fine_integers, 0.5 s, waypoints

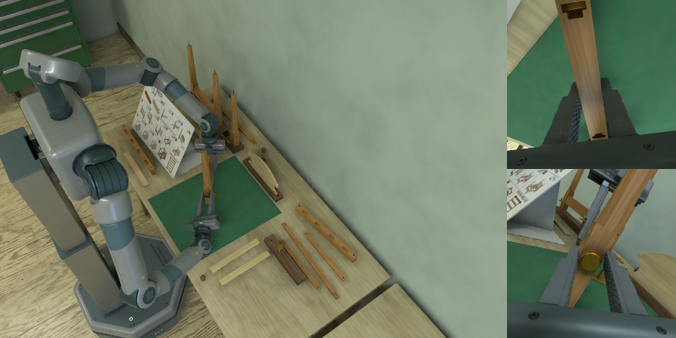R 448 -135 856, 60 80 0, 75 -56 35, 35. L 529 -26 847, -18 -25 -95, 80 -60 0, 26. Base. Camera 5 -1095 2448, 35 49 -80, 83 -56 2
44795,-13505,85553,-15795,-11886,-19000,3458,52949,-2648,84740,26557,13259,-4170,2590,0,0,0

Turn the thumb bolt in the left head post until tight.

44780,-13516,85538,-16999,-4872,-14032,0,52961,-2642,84784,26548,13249,-4170,85,-8,21,3
